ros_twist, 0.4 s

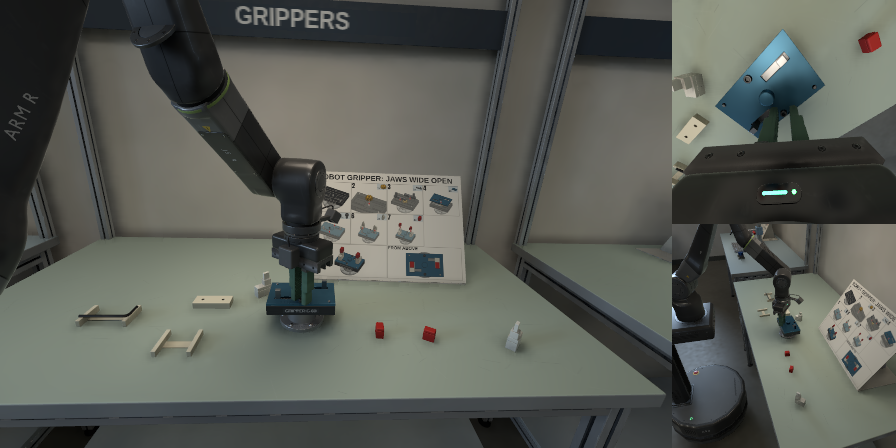R 512 -215 76, 0 0 -100, -56 -83 0, 16. Base. Camera -1 -278 396, 95 0 -32, 1 -100 4

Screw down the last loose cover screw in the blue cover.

twist: {linear: {x: 0.000, y: 0.001, z: 0.000}, angular: {x: 0.00, y: -0.01, z: 0.01}}
gripper: {position: 0.000}
cmd_vel: {linear: {x: 0.000, y: 0.000}, angular: {z: 0.000}}
